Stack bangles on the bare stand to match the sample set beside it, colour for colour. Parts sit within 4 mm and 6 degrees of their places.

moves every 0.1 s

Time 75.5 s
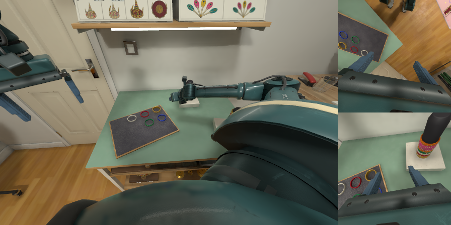C543 R509611402479567571596500529074e587554334 L420555316500600500421500438110e391517248 E462543

R452517472500489500500
R452517472500488500500
R452517471500488500500
R453517471500489500500
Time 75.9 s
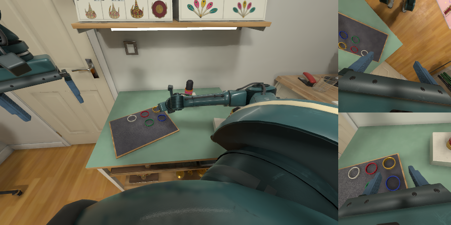C543 R489618390467567567590499544074e578562338 L420555316500600500421500438110e391517248 E462543

R453517471500490500500e471518508
R456517473500491500500
R464513478500493500500
R475510484499495500500
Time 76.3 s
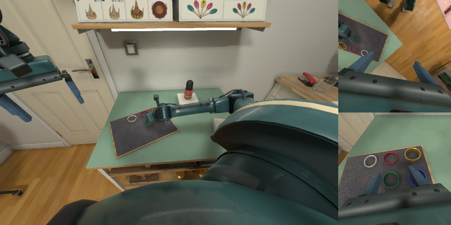C543 R471625379459567562583499555074e566570340 L420556316500600500421500438110e391517248 E462543

R486505492
hold
hold
R500499500
R500501500
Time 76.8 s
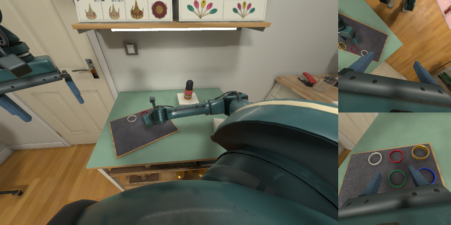C543 R467626377458567561582500557074e563572341 L420556316500600500421500438110e391517248 E462543

R500509500
R500517500
R500520500
R500518500
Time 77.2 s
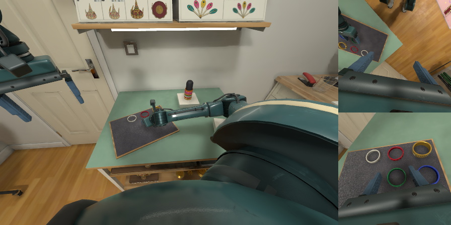C543 R467632377458567561582500557074e562574340 L420556316500600500421500438110e391517248 E462543

R501514500
R500509500
R500504500
R500502499500499500500
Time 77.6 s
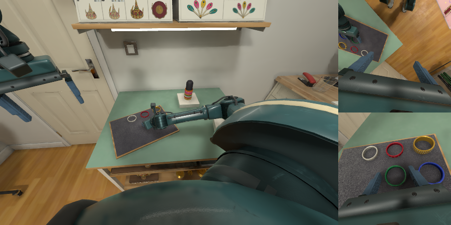C543 R467636377458567561582500557074e562576339 L420556316500600500421500438110e391517248 E462543

R501500500
R500500500500500500480
hold
hold
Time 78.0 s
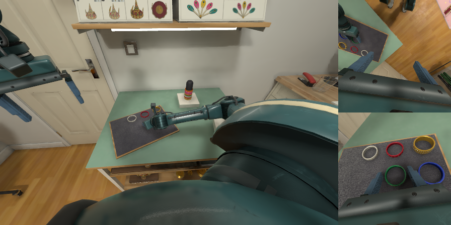C543 R467636377457567561582500558063e562576339 L420556316500600500421500438110e391517248 E462543

hold
hold
hold
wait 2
R501488500
